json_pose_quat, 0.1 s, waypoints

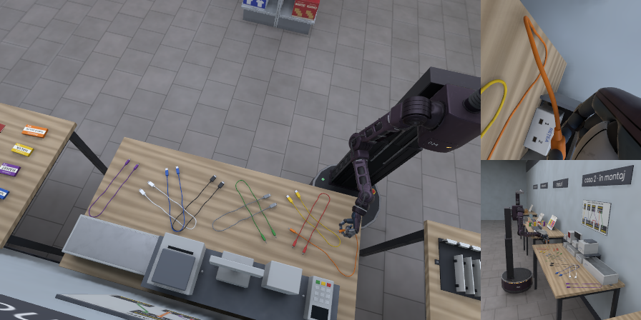R 477 -252 898, 48 -73 -48, 83 55 0, 3, tips 16 27 91, 15 47 92, 5 38 53, -8 35 47, -18 35 43. Base. Camera 865 -716 2210, -43 -5 -90, -24 97 6
{"arm": {"position": [0.477, -0.252, 0.898], "rotation": [0.450, 0.407, 0.757, -0.242], "gripper": 0.003, "thumb": [0.016, 0.027, 0.091], "index": [0.015, 0.047, 0.092], "middle": [0.005, 0.038, 0.053], "ring": [-0.008, 0.035, 0.047], "little": [-0.018, 0.035, 0.043]}, "base": [0.000, 0.000, 0.000]}

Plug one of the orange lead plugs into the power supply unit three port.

{"arm": {"position": [0.488, -0.179, 0.900], "rotation": [0.503, 0.303, 0.787, -0.192], "gripper": 0.000, "thumb": [0.019, 0.052, 0.074], "index": [0.022, 0.024, 0.073], "middle": [0.005, 0.037, 0.053], "ring": [-0.009, 0.036, 0.047], "little": [-0.018, 0.034, 0.044]}}
